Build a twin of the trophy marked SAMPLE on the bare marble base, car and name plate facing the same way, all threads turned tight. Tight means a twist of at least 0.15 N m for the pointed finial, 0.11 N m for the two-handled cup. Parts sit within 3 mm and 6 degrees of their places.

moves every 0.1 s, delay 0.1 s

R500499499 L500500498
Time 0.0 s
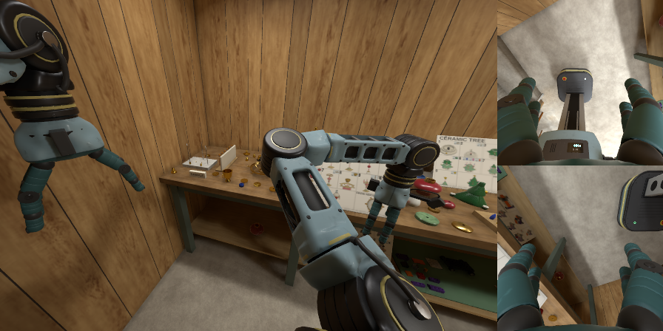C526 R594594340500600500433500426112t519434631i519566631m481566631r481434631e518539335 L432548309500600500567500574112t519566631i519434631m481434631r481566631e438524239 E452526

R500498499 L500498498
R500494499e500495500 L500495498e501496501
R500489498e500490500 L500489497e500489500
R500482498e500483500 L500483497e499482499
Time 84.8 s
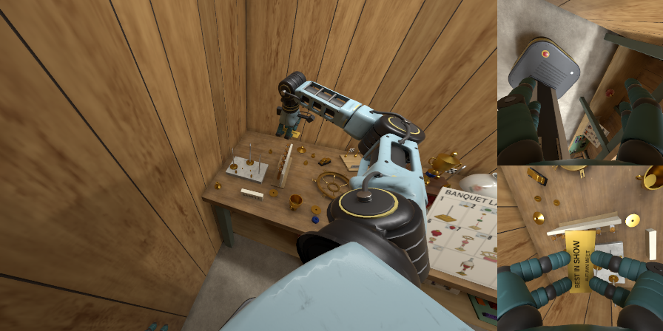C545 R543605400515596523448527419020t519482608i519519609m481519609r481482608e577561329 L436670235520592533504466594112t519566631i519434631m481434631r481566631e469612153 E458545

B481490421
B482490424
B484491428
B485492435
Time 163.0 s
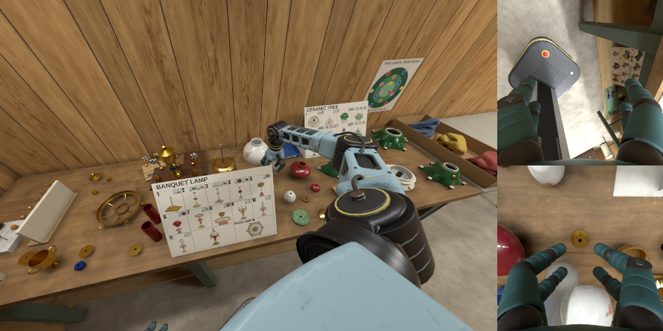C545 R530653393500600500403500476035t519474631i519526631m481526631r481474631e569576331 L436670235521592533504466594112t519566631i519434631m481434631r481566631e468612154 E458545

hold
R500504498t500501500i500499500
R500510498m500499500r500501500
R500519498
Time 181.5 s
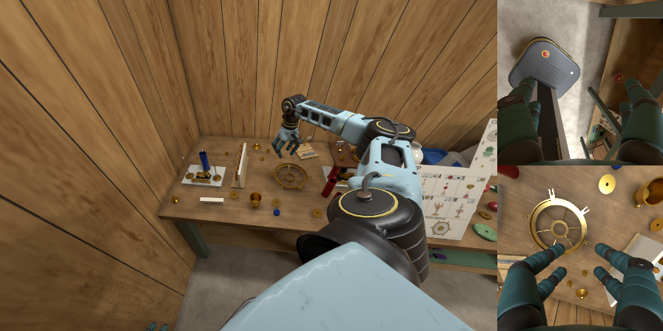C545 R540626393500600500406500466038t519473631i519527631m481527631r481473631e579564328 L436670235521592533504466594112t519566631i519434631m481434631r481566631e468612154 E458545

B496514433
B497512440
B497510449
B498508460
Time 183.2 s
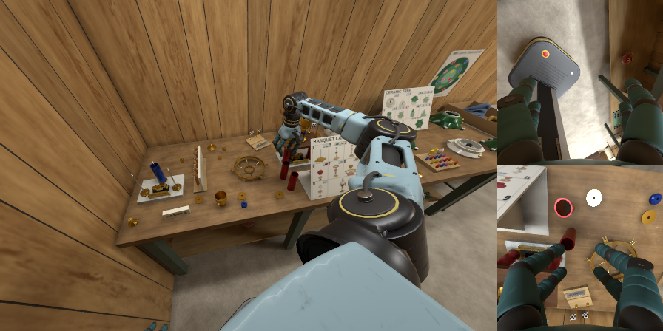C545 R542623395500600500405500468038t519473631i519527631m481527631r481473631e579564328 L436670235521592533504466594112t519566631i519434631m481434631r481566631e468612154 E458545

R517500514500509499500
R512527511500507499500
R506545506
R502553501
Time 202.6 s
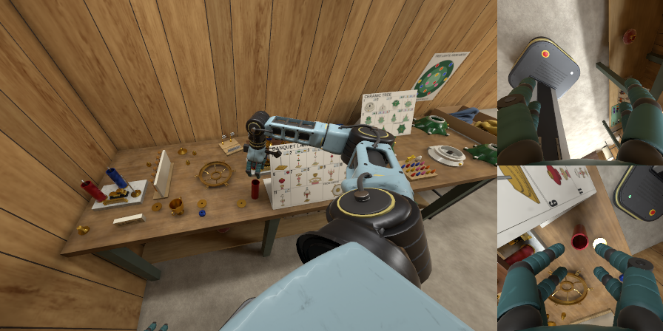C545 R508632369500600499467499405038t519473631i519527631m481527631r481473631e573570330 L436670235521592533504466594112t519566631i519434631m481434631r481566631e468612154 E458545

R500534499
R500534499
R500534498
R500533498
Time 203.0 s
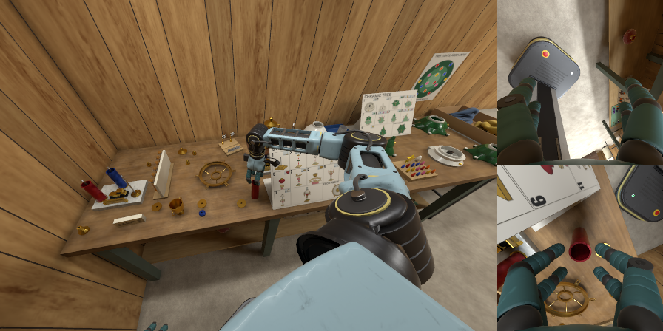C545 R508644369500600499467499405038t519473631i519527631m481527631r481473631e572573330 L436670235521592533504466594112t519566631i519434631m481434631r481566631e468612154 E458545

R501528498
R500521498
R501512499
R500505499
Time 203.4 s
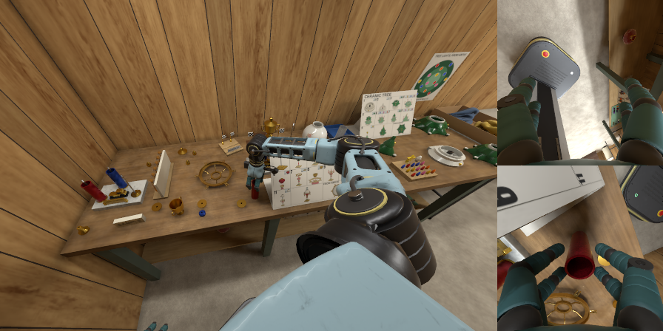C545 R508654369500600499467499405038t519473631i519527631m481527631r481473631e570577330 L436670235521592533504466594112t519566631i519434631m481434631r481566631e468612154 E458545

hold
hold
hold
Rt500511500i500488500m500488500r500512500
hold
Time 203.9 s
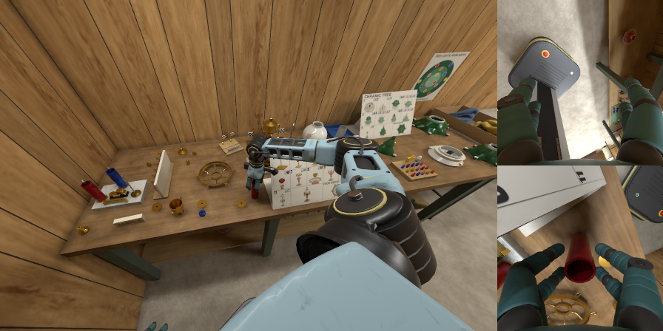C545 R508655369500600500467500405038t519473631i519527631m481527631r481474631e570577330 L436670235521592533504466594112t519566631i519434631m481434631r481566631e468612154 E458545

Rt500511500i500488500m500488500r500511500
Rt500503499i500494498m500494498r500506498
Rt499506498i500489496m500489496r500512495
Rt499510495i500482492m500483492r500519491
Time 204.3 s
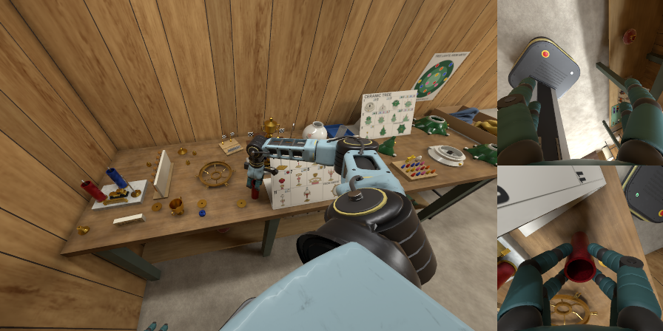C545 R508654369500600500467500405018t519483631i519517631m481517631r481483632e570577330 L436670235521592533504466594112t519566631i519434631m481434631r481566631e468612154 E458545

Ri500482492m500483492r500519491
Rt500509496m500484493r500518492
hold
Rm500485494
hold
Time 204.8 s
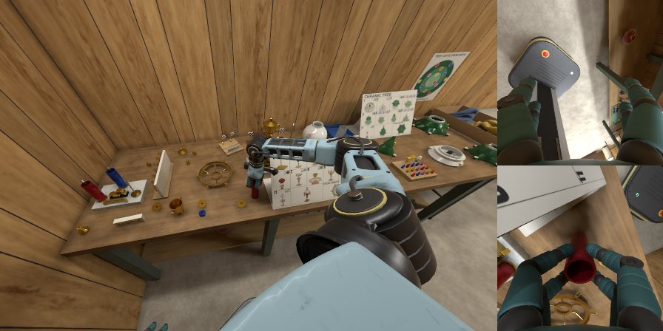C545 R508655369500600500467500405014t519485629i519516630m481515630r481485630e570577330 L436670235521592533504466594112t519566631i519434631m481434631r481566631e468612154 E458545

hold
R500493499
R500486499
R500472499
R501459499
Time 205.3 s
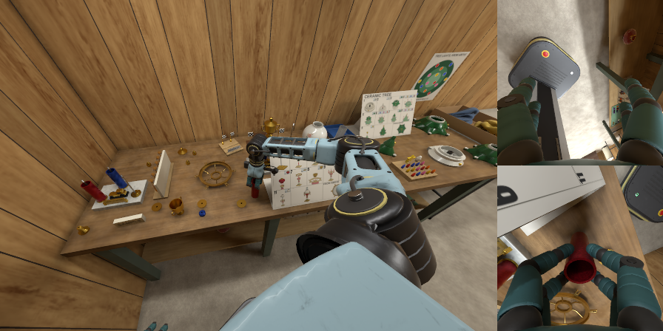C545 R508652369499600500467500405014t519485629i519515630m481514630r481485630e570577330 L436670235521592533504466594112t519566631i519434631m481434631r481566631e468612154 E458545

R501446499
R500439498
R500436498
R500434499
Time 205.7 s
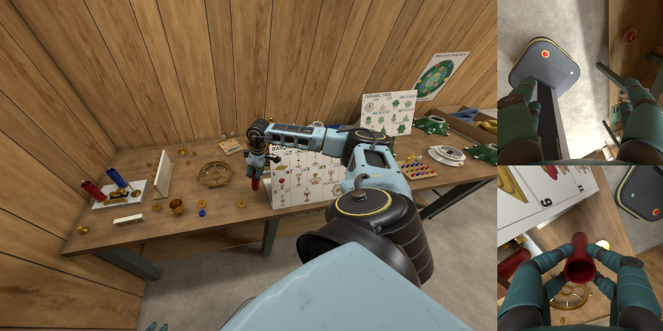C545 R508635369499600500467500405014t519485629i519515630m481514630r481485630e573572330 L436670235521592533504466594112t519566631i519434631m481434631r481566631e468612154 E458545

R499434499
R498435500
R491442502
R483451505e475497513
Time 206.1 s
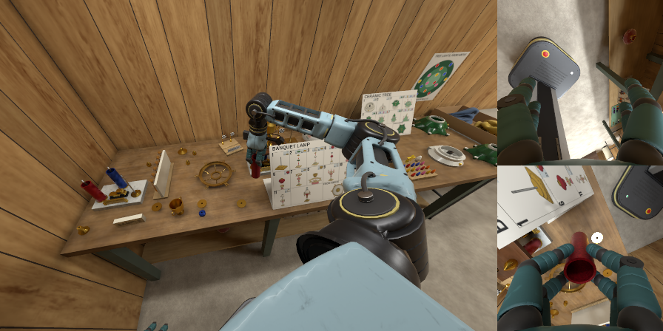C545 R507613369499600500467500405014t519485629i519515630m481514630r481485630e574567331 L436670235521592533504466594112t519566631i519434631m481434631r481566631e468612154 E458545

R479467506499499499500e473499513
R481481506
R487491503
R494496501
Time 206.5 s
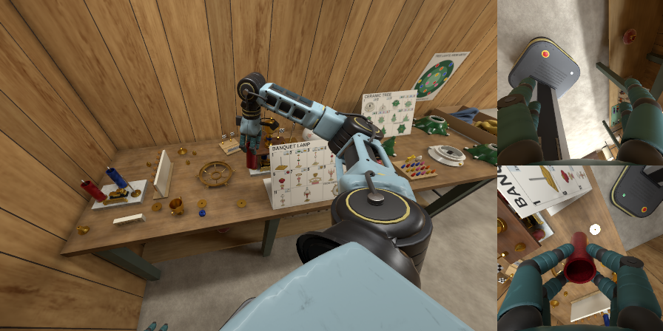C545 R501603372500600499468499405014t519485629i519515630m481514630r481485630e566566334 L436670235521592533504466594112t519566631i519434631m481434631r481566631e468612154 E458545

hold
hold
hold
hold
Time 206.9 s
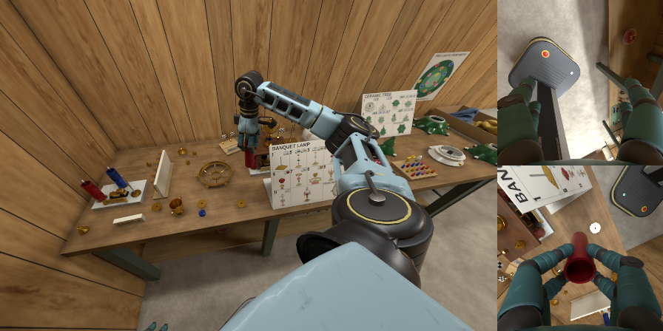C545 R500602372500600499468499405014t519485629i519515630m481514630r481485630e564566335 L436670235521592533504466594112t519566631i519434631m481434631r481566631e468612154 E458545

hold
hold
hold
R501500499
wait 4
B506502507
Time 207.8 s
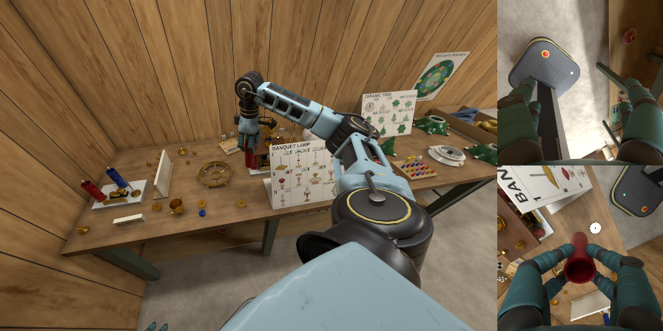C545 R501602372500600499468499405014t519485629i519515630m481514630r481485630e564566335 L436670235521592533504466594112t519566631i519434631m481434631r481566631e468612154 E458545

B516504518
B527508532
B537511544
B546514554
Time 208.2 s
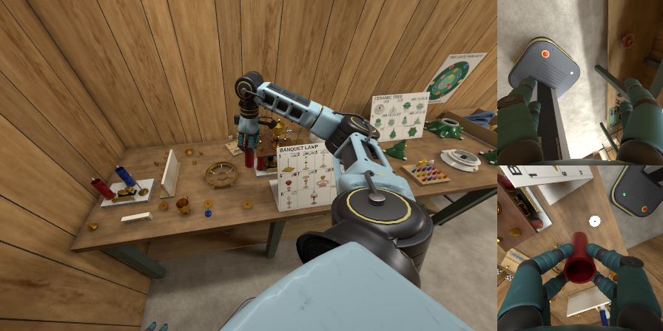C545 R500602372499600500468500405014t519485629i519515630m481514630r481485630e562566336 L435670235520592533504465594112t519566631i519434631m481434631r481566631e466612155 E458545

R496500500 B553516561
B557518567
B558519569
B558519569
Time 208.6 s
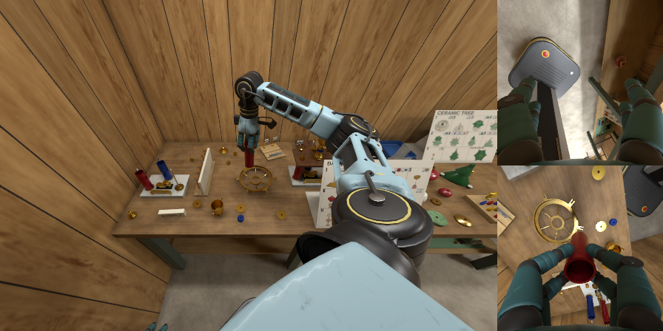C545 R500602372500600499468499405014t519485629i519515630m481514630r481485630e564566335 L436670235520592533504466594112t519566631i519434631m481434631r481566631e468612154 E458545

R500498497501500500500 B555518565
R501498497 B550516559
B542514550
B534510540
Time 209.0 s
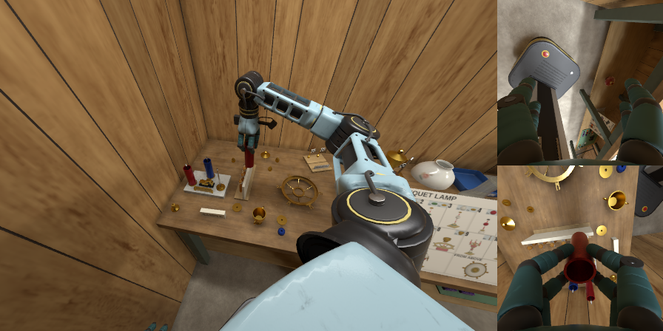C545 R501602371500600500468500405014t519485629i519515630m481514630r481485630e566566334 L437670234521592533504466594112t519566631i519434631m481434631r481566631e469612153 E458545

Rt499508498i500482492m500486494 B523507528
B512503514
hold
R503499498500500501500
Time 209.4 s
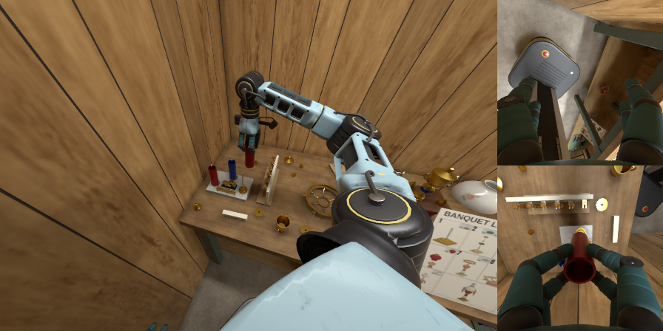C545 R501602371501600500468500405014t519485630i519515630m481514630r481485630e567566334 L437670234521592533504466594112t519566631i519434631m481434631r481566631e470612153 E458545

hold
hold
R497500500
hold
